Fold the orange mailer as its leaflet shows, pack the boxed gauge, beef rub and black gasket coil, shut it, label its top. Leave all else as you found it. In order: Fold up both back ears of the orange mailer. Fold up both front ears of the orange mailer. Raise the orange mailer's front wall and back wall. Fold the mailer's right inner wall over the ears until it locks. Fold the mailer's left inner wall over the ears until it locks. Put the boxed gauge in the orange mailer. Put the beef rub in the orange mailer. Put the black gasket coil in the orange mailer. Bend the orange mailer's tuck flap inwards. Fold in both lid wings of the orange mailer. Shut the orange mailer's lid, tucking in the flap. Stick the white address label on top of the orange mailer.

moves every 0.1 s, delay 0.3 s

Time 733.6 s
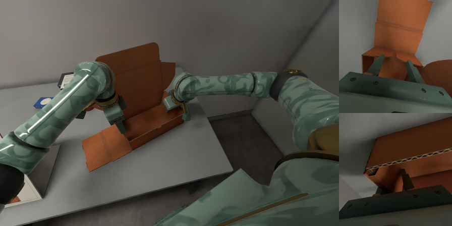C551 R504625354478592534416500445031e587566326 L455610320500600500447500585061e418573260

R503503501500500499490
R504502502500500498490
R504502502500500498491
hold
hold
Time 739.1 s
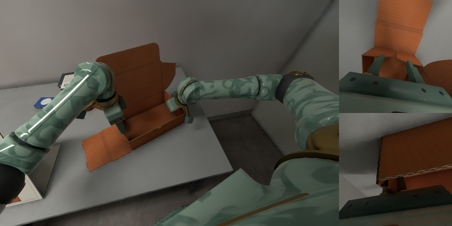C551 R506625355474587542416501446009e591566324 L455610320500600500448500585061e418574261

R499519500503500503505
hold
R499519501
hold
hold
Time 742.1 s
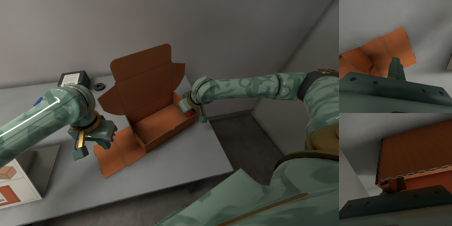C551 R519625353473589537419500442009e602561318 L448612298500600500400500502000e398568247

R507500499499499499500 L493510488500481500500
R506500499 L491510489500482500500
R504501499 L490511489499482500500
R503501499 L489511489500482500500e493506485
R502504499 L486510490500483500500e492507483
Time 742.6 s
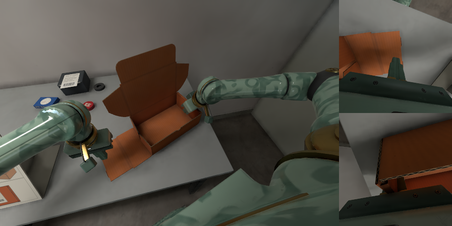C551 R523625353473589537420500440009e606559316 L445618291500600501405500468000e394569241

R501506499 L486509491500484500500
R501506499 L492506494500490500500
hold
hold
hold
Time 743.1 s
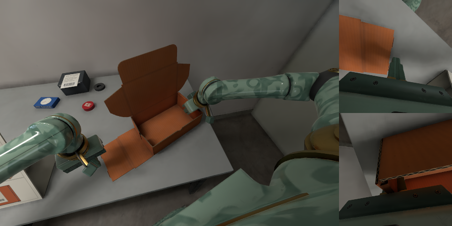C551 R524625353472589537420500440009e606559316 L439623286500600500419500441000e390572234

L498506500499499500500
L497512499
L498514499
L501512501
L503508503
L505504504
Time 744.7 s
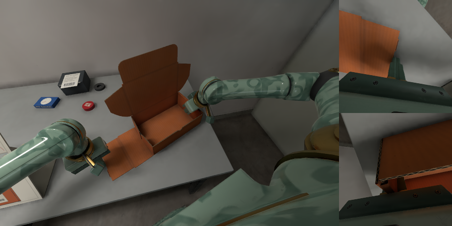C551 R524625353473589537420500440009e607559316 L441628288506600505421507439000e391577231

L504491503512500484500
L506491504512500484500
L507492505512500484500
L509493506512500484500
L511494508511500486500
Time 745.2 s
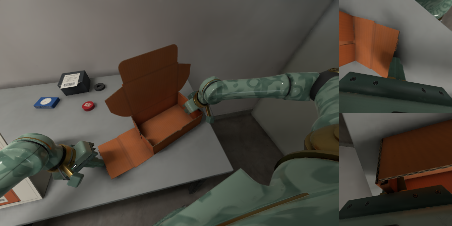C551 R524626353473589537420501440009e607559316 L442625289532591525427541444000e387582214

L512494509509500488500
L509486507
L506478505501500498520
L508472507
L512471509500500500540
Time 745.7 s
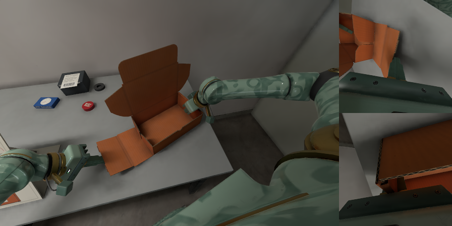C551 R524626353473589537420500440009e606559316 L445621291553574541441567455000e388587203

L516474512
L519478514500500500536
L521485516
L523490517
L528493521e516506533
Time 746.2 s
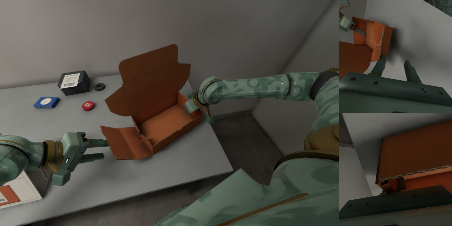C551 R524626353473589537420500440009e606559316 L451608296554573542442569456050e387583211

L533493525e521505538
L533493525499500501500e521501538
L529494522499500502500
L527503520
L524514518500500500495
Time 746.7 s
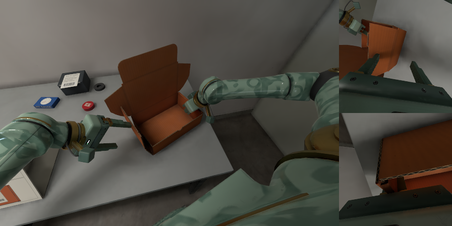C551 R524625353473589537420501440009e607559316 L465602306555573541442568456085e394584228

L520519515500500500500
L514520511499500502494
L509514506497500505500
L504509502494500509500
L501506501492500511500
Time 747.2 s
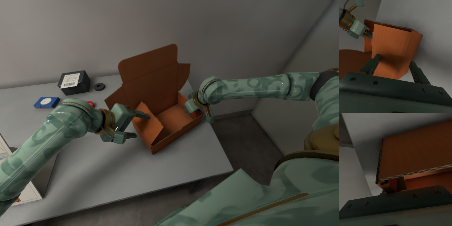C551 R524625353473589537420500440009e606559316 L478606316553574540441567455080e404586241

L501505501492500511496
L501505501491500512500
L500506500489500513495
L500506500489500514500
L500506500490500514496
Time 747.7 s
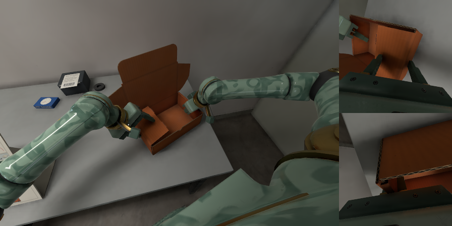C551 R524625353473589537420500440009e606559316 L480610318541585532432553449070e409581249

L499506500489500514500
L499506500489500514494
L499506499489500515500
L498507499490500514491
L497510498493500509500
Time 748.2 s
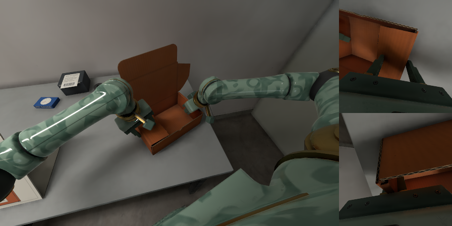C551 R524625353473589537420501440009e606559316 L480614318519597514423524441061e417570261

R499506499 L498512498
L498510499
L499505499
hold
hold
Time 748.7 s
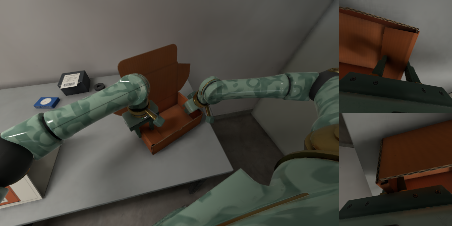C551 R524625353473589537420500440009e606559316 L479617317500600500421500439046e426563268

L498511501506500505497e500510497
L496520501512500510487e500514495
L494518500514501512500
L494513500514501513497
L493504500514501514500
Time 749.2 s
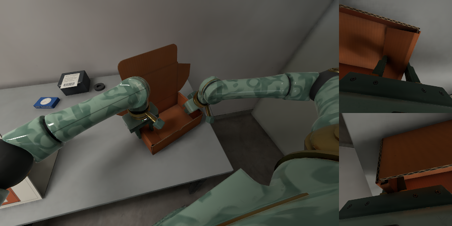C551 R524625353473589537420500440009e606559316 L478620317497600503421500439043e425565267

L493504500513500514496
L492503500510500511500
L493503499506499508490
L491503498503499505490
L491503498501498504490
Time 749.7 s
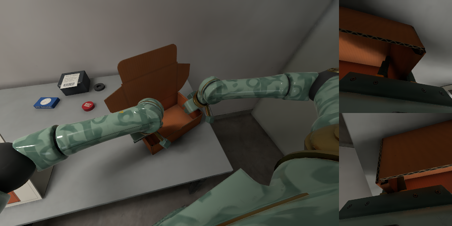C551 R524626353473589537420500440009e606559316 L476624317476593529420498440029e425567267

L491503498500498502490
L492503498500499502491
L493503499500499502492
hold
L494503500499499503500
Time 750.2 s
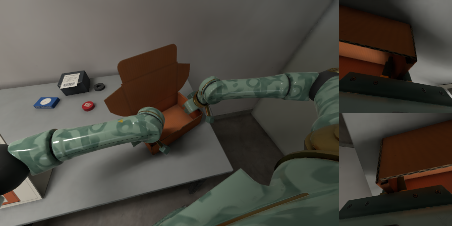C551 R524625353473589537420500440009e606559316 L475623316475589537420503440016e423567266

L496503501
hold
L496503501501499500497
hold
hold
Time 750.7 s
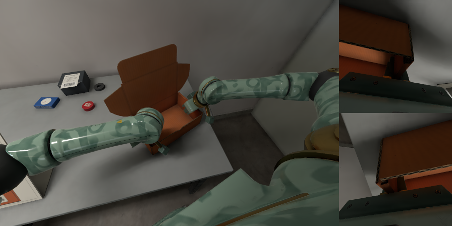C551 R524626353473589537420500440009e606559316 L474623316474589537420501440009e423567266

L496506502501499500500
L496510501500499501500
L496514501
L496518501
L496521501
L496524501500499501505
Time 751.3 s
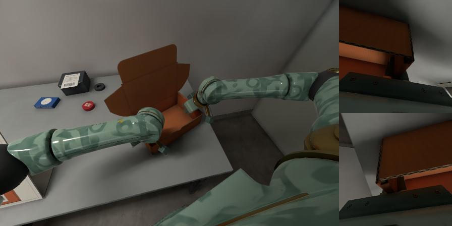C551 R524626353473589537420500440009e606559316 L474623316473589536420500440009e423567266

L496526502
L497518504
hold
hold
R499505501 L495511504502499503494
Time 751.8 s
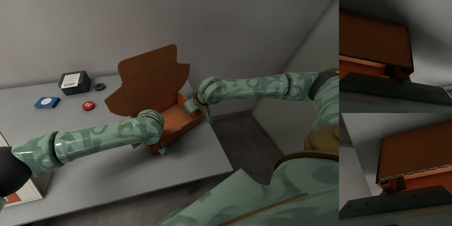C551 R524626353473589537420500440009e606559317 L474626316474590535420501440014e424568266

R498504501 L495507504
R498502502 L495502505503499503500
R498500502 L495497505
R498495502500502500500 L494492507504501503500
R501490498499504500500 L493487508503504502500
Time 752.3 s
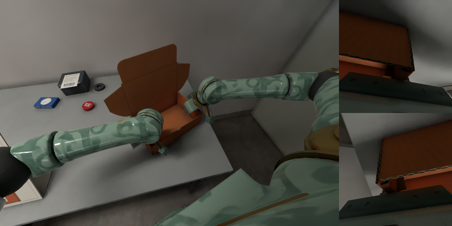C551 R523625353473589537420500440009e606559316 L474626315475591534420500440009e423568265

R504489494499508499500 L492487511503508502500
R504493492499511499500 L490491515503511501500
R504498490498513499500 L488496519502513501500
R504500489498514499500 L488498520502514501500
R503500488498515499500 L489499521503515501500
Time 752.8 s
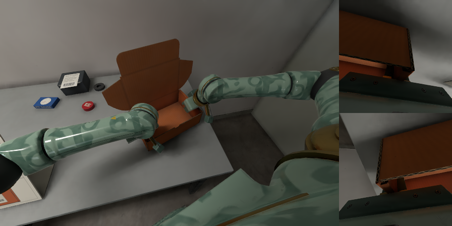C551 R524622352475588540415500448009e606558316 L471622319477590537414500448009e421566265

R503501487498515499500 L490500521503514500500
R502505488498514499500 L492504520502514500500
R501509489498512499500 L493507518502512500500
R500511493498507499500 L496510511503507500500
R500511496498502500531 L498509504503501500531
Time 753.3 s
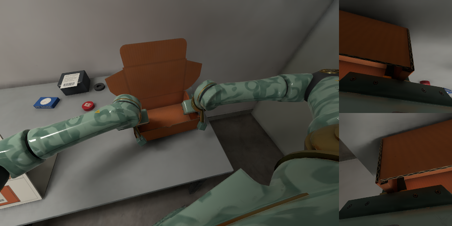C551 R525621347488588546403500474009e604561317 L466621329489590542403500474009e416567261

R501508498 L500506500
hold
hold
hold
L501502499
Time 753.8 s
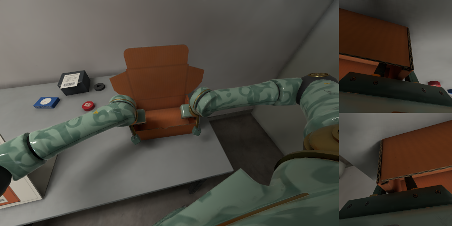C551 R525625344492589545401500484040e601564318 L464625333492589545401500483040e415569260

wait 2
R500481497495499499500e501487504 L502482497495500499500
R501461495490499498500 L502461494489500498500
R501449495488499498500 L500448493487500498500
R504451497487499498500 L496451493487500498500
R513458508491496498500 L482458496491500499500
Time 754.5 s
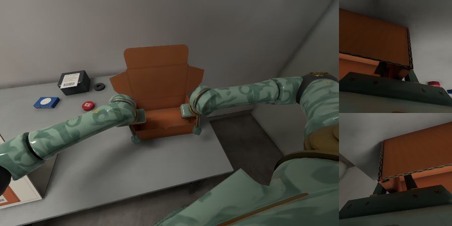C551 R526623343493591541401500483040e601562319 L464623333493590542402500483040e415567261

R523466521495492499500 L467466498
R530472528498490499500 L458472499
R533476531499490499500 L455475500499500499500
R533479531499490500500 L455477501
R531479533499490500500 L454476501
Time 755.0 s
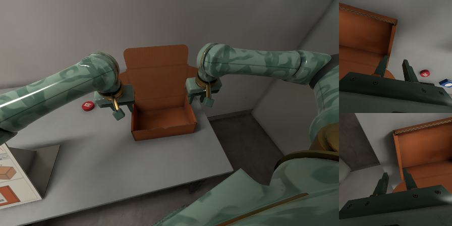C551 R531601346494597525403500477040e604551319 L457600331495596526401500483040e411552263

R525480537500489499500 L455476501
R518480541500489499500 L454476501
R509480544500489499500 L454477501
R502480545500490499500 L454477501
R499480546500490499500 L455477501
